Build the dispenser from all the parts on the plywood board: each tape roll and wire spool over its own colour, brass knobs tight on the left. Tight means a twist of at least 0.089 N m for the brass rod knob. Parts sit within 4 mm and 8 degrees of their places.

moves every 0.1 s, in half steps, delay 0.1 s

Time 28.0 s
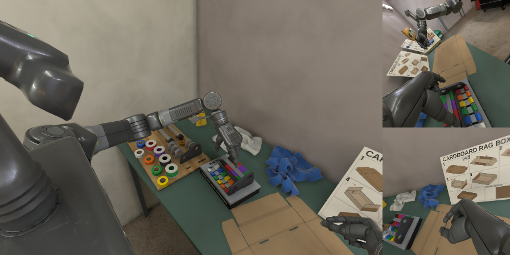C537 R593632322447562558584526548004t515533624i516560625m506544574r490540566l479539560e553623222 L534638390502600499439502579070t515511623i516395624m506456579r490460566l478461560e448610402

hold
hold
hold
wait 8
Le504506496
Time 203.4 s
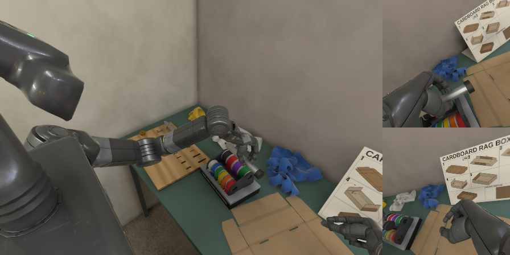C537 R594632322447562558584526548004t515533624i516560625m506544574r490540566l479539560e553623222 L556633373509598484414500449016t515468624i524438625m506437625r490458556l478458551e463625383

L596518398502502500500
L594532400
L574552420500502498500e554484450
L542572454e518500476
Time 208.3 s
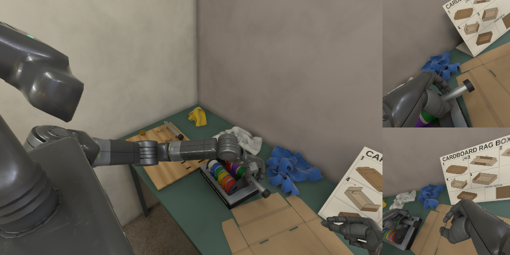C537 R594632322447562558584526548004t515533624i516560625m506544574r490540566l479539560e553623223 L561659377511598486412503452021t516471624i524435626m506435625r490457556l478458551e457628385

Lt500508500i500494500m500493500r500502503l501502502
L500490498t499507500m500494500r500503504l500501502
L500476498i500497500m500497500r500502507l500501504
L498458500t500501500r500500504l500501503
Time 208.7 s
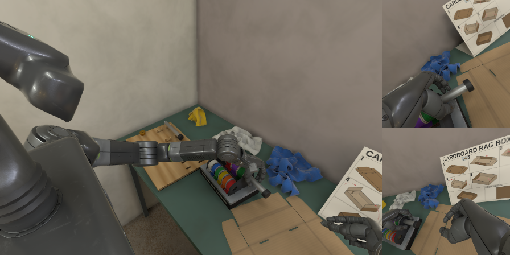C537 R594632322447562558584526548004t515533624i516560625m506544574r490540566l479539560e553623223 L561658377511598486412503452033t515477624i524429626m506429625r490459559l478459553e458627385

L484440512r500500503l501502505
L466432530r500500502
L448438550r500501503l501501503
L440450562r500500502
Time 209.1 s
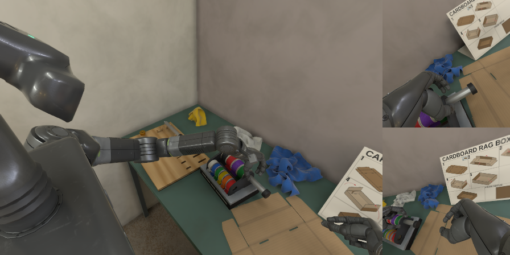C537 R594632322447562558584526548004t515533624i516560625m506544574r490540566l479539560e553623223 L558647380511598486412503452033t515478624i524429626m506429625r490460564l479461558e455624390

L446464554r500500502l500500501
L460474540
L478486520
L490494508
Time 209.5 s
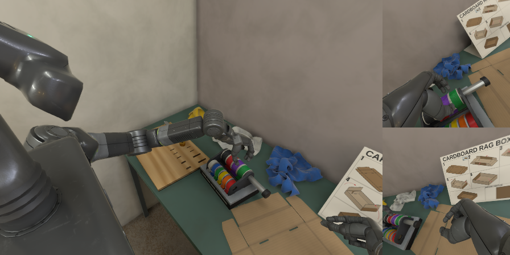C537 R594632322447562558584526548004t515533624i516560625m506544574r490540566l479539560e553623222 L549641390511598486412503452033t515478624i524429626m506429625r490460566l478461559e448621395

hold
R498498500
hold
Lt500501500i500498500
Lt500508502i499489502m499507496
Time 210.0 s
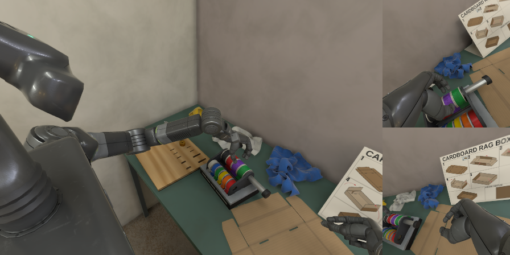C537 R594632322447562558584526548004t515533624i516560625m506544574r490540566l479539560e553623223 L548641390511598486412503452034t515478624i524429626m506429625r490460566l478461559e448621395

Lt499520501i496477501m499519479
Lt500529499i496471498m499526460
Lt500526497i494477496m500519461
Li498487497m501506473
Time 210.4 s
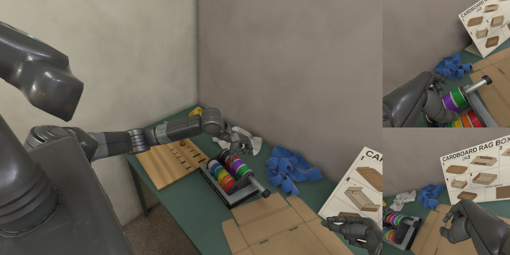C537 R594632322447562558584526548004t515533624i516560625m506544574r490540566l479539560e553623223 L548641390511598486412503452063t515505625i519399625m505456588r490460566l478461559e448621395

Li496495498m501500488
Lm501500494
Li498500500
hold
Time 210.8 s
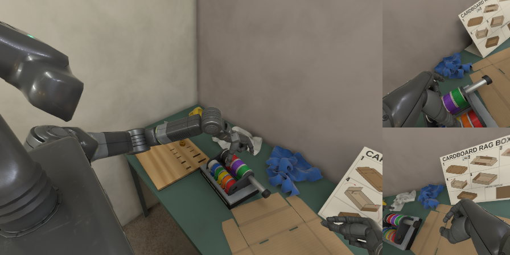C537 R594632322447562558584526548004t515533624i516560625m506544574r490540566l479539560e553623223 L548641390511598486412503452072t515512623i515394623m506457575r490460566l478461559e448621395

hold
hold
L480494518506494504500t500493501i500503501
L460490540512488512500t500488501i500508501
L434486568518480518500t500485501i500511502
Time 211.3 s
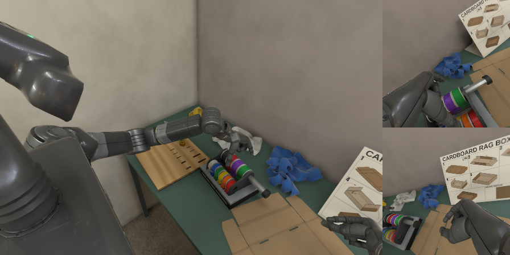C537 R594632322447562558584526548004t515533624i516560625m506544574r490540566l479539560e553623223 L546640392509599488413502450067t515508624i515396624m507457574r490460566l478461559e446620397

L416486586520476522500t500488500i500513500e460468534
L404486600522474524500t500488500i500513500
L400490604522474524500t500486500i500511500
L398496606520476524500t500492500i500512500
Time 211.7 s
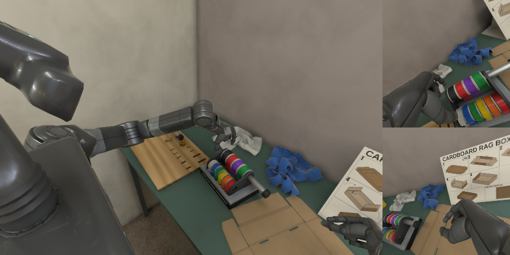C537 R594632322447562558584526548004t515533624i516560625m506544574r490540566l479539560e553623223 L530638410496600502422498437042t515491624i516413625m507457574r490460566l478461559e437615403

R496500502 L398502608520476524500t500495500i500511500
R488510514502500500500 L400518606520478522500t500497500i500505500
R478524532504500498500 L402536602520478522500t500498500i500503500
R466544556506500498500 L408560596520478522500t500497500e448492506
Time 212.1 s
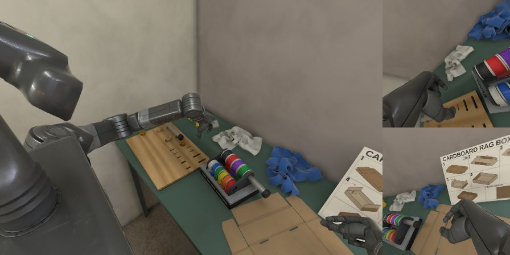C537 R593634324447562559584526548004t515533624i516560625m506544574r490540566l479539560e552625224 L510640431479597514434496425029t515484624i516424625m507457574r490460566l478461559e425611406

R456556574508500498500 L416578592520476522500t500499500i500503500
R448568586510502498500 L428594580518478520500t500493499i500509499m500500498r500500498l501500499
R444572590510502496500 L436600568518480518500t500498500i500502500m499500500r501500500l501500500
R446572586510502496500 L452586546514486514500t500500501i500498500r500500501
